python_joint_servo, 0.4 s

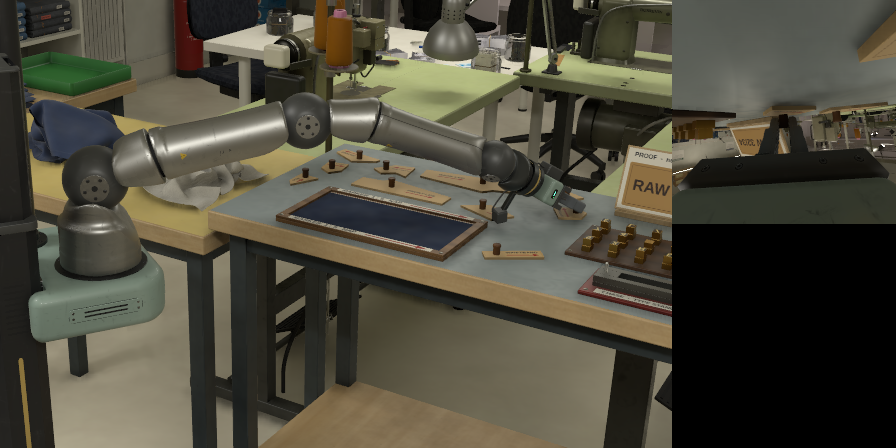R joints 18 70 -3 40 55 19 121, 916 -244 25, 87 -5 -50, 6 100 0, 13. Torso joints 454. Base. Camera -418 -1799 768, 43 82 -37, 89 -45 2
arm.servo_j([0.311, 1.217, -0.055, 0.692, 0.961, 0.324, 2.114])
arm.gripper.move(0.013)
torso.move(0.454)
base.move(0.000, 0.000, 0.000)

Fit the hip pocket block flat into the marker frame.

arm.servo_j([0.412, 1.024, 0.102, 0.972, 1.012, 0.257, 1.915])
arm.gripper.move(0.000)
